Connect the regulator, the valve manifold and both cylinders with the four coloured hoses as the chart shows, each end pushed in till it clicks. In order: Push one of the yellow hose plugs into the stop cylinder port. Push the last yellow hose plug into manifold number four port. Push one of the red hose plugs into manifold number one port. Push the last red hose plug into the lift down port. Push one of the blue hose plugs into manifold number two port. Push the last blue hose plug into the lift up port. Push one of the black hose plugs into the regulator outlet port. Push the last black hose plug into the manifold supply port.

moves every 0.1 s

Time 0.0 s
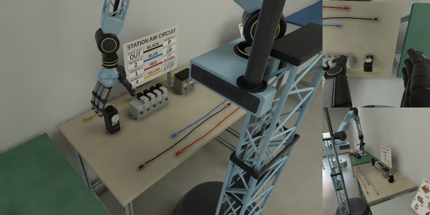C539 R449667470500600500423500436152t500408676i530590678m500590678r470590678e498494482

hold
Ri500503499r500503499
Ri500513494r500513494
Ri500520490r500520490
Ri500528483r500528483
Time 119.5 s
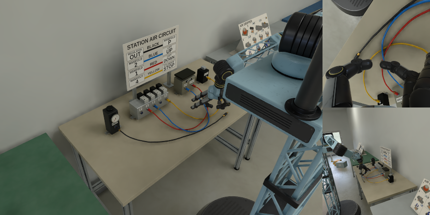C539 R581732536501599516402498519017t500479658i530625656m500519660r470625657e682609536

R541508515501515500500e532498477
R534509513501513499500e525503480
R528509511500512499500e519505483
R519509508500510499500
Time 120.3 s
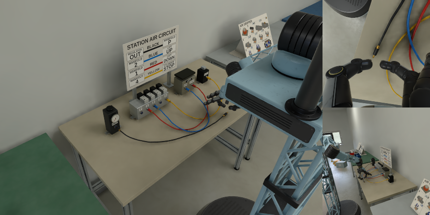C539 R599738542505599516410497544017t500479658i530625656m500519660r470625657e695610525

hold
hold
R498508497501499501500t500498500m500502501
R495517494501499502500
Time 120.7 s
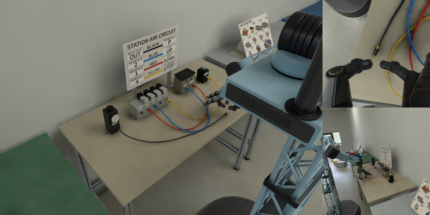C539 R599739542505598517410497543018t500478658i530625656m500519660r470625657e695611524

R495525494501499503500m500502500e500522492
R496526497501499502500e500522492
R499521498501499501500
R499513499
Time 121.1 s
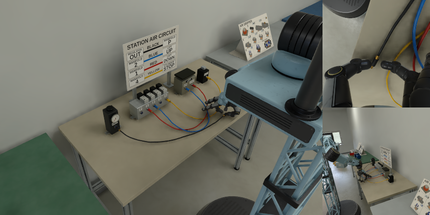C539 R597748540502598518409494542021t500477658i530625656m500521660r470625657e694619522

R500508500
R500506500
R500504500
hold
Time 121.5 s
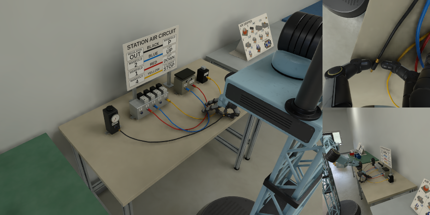C539 R597751540502598518409494542021t500477658i530625656m500521660r470625657e693621522

R500502500
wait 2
Rt500503501m500497500
Rt500505501m500495500
hold
Rm500495500
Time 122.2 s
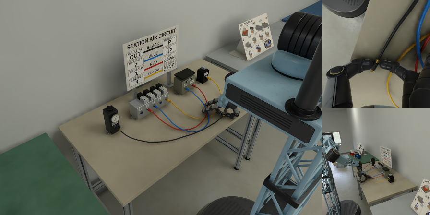C539 R597751540502598518409494542014t500480657i530625656m500518660r470625657e693621522

Rt500503501m500495500
Rt500501499i500498502m500494497r500499501
Rt500509495i500493506m500483490r500494505
Rt500516490i500493506m500473482r500493506
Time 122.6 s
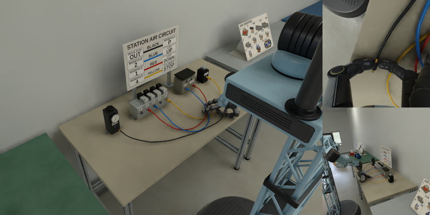C539 R597751540502598518409494542009t500482657i530624657m500514659r470624657e693621522

Rt500518490i500492506m500473482r500493506
Ri500492506r500492506
Rt500518490i500492506r500492506
Ri500492505m500473482r500492506
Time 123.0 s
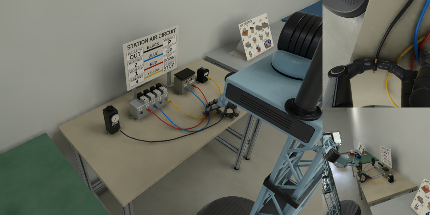C539 R597751541501598518409494542005t500484657i530616664m500512659r470615665e693621522

Rt500518489i500492505r500492505
Ri500492505r500492505
Ri500492505m500472481r500492505
Rt500518489i500492505r500492505
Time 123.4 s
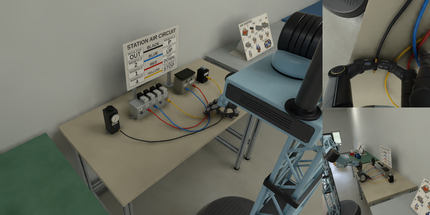C539 R597751541501598518409493542005t500484657i530613666m500512659r470608670e694621522

Ri500511491r500514490
R501502499500500499500i500516487r500516488
Ri500516487
Ri500510491r500510491
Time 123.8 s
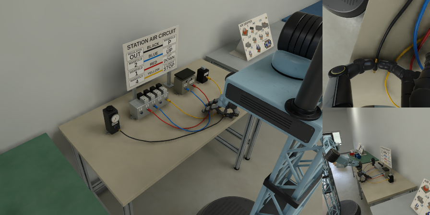C539 R597751541501598519409493542005t500484657i530627655m500512659r470620661e694621521

Ri500501499
Ri500497502
Ri500499500
hold
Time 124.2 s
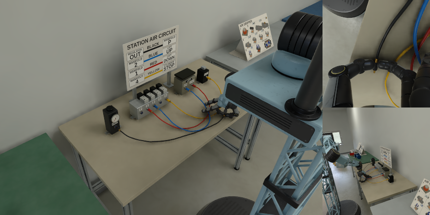C539 R597751541501598519409493542005t500484657i530624658m500512659r470626655e694621522

hold
hold
R499494499
R497486498
R491477495500496500500e498487507
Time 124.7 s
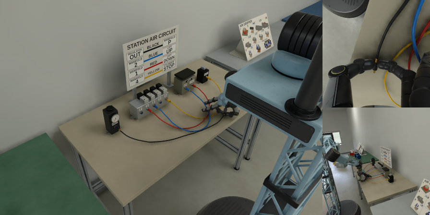C539 R596747540501598519409493542005t500484657i530623659m500512659r470626655e694619522

R483472491499492499500e492484513
R472471487498488498500e480485522
R462472483498486498500e468487529
R454477479498484498500e460493532
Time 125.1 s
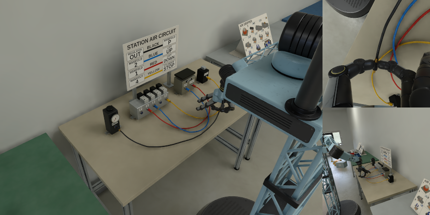C539 R584736534500599517403496526005t500484657i530623659m500512659r470626655e687613530

R451480477499483497500e452497533
R449486477498483497500e447500532
R447488478498483497500e443502530
R447492479498483497500e439505526
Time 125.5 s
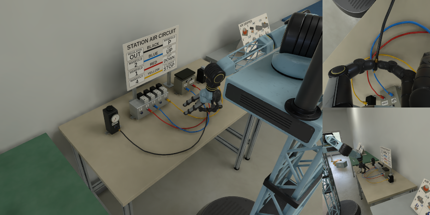C539 R563730526501599515400500502005t500484657i530623659m500512659r470626655e666613543

R446494479499483497500e436505524
R445496480499483498500e434504520
R445498481499482498500e432504516
R445500483500482497500e432503513
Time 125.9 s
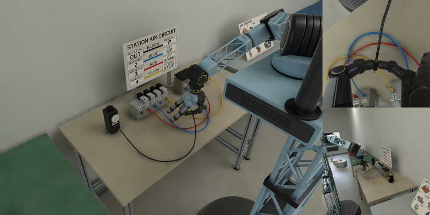C539 R544729519501599514402504480005t500484657i530623659m500512659r470626655e640615552

R444502484500481497500e431503509
R443504486500481497500e432503505
R443505488500481497500e433500502
R445508491500481498500e435499498
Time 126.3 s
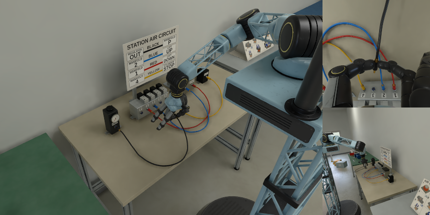C539 R518731513503599514413509452005t500484657i530623659m500512659r470626655e611616555

R445509494500480498500e439498495
R447511499501480498500e443499492
R449512503501482498500e448500490
R454513508501487499500e458504489
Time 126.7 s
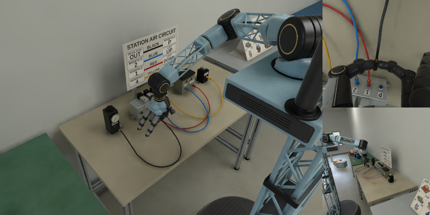C539 R496736513503599516429513431005t500484657i530623659m500512659r470626655e587615552

R460512512501493500500e469505490
R469510516e479505492
R476508517e485504494
R483505515500500501500e493503497
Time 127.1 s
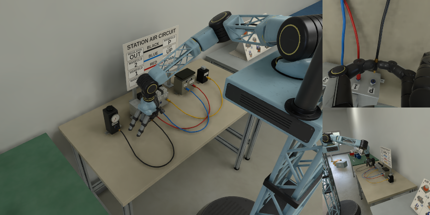C539 R484740519503599517432514428005t500484657i530623659m500512659r470626655e576617549

R488502512e496502498
R494500508
hold
R500500500
hold
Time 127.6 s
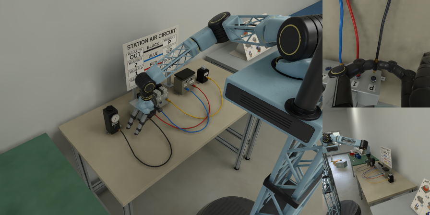C539 R482740522502599517432514428005t500484657i530623659m500512659r470626655e575617548

hold
R495500506499499500500
R490500511499498499500
R490500511
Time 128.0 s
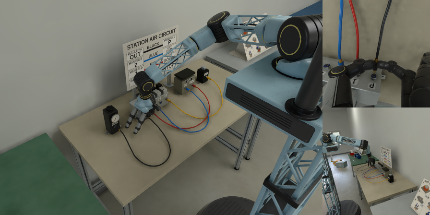C539 R479740525502599516433513427005t500484657i530623659m500512659r470626655e574616548

R493500506
R497499505e500503499
R497499504
R497500504
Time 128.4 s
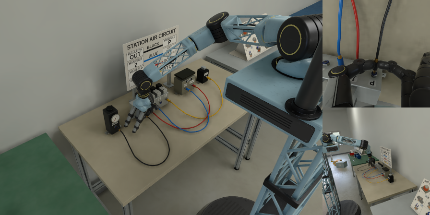C539 R478740526503599516433514427005t500484657i530623659m500512659r470626655e573617547

R496500504
R496500505
R495500506
R494499507
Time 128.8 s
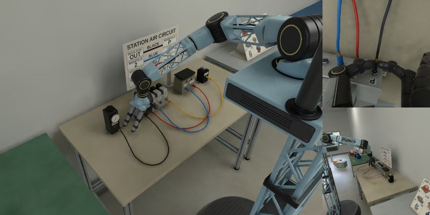C539 R476740528503599516433514427005t500484657i530623659m500512659r470626655e572617547

R494499507
R494499507
R494500508
R493500509
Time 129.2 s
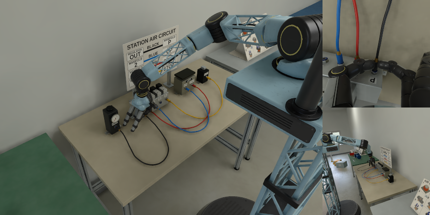C539 R476740529503599516433513427005t500484657i530623659m500512659r470626655e571616547

R493499509
hold
hold
R496499505e501503500
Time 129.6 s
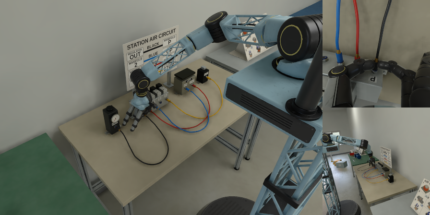C539 R475740529503599516433514427005t500484657i530623659m500512659r470626655e570616547

R498500503
R500500501
R501500499
R501500498
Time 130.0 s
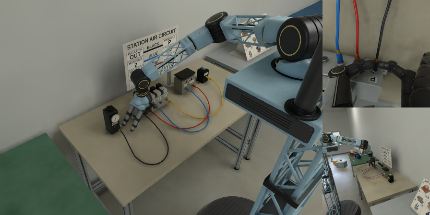C539 R475740529502599516433514427005t500484657i530623659m500512659r470626655e571617547

hold
R501501499
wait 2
Rt500509495i500503497m500484492
R500500500t500500501i500501500m500499500
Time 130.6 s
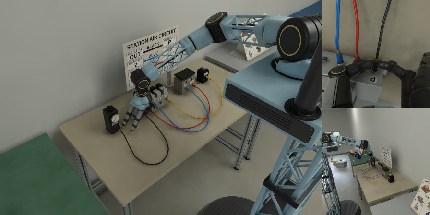C539 R475740529502599516433514427005t500484658i530622659m500513660r470626655e571617547

Rt500499500m500500501
Rm500500499
Rt500499499i500499501m500500499
R500500500t500499499i500497503m500501499
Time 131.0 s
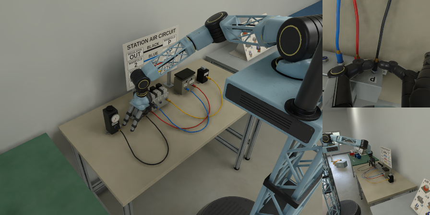C539 R475740529503599516433514427009t500482658i530623659m500514660r470626655e571616547

R501494500t500495499i500498502m500505499
R502486499t500491500i500502499m500509500r500499501
R503476497t500493500i500503497e506487506
R505468494t500497501m500504501e508485507
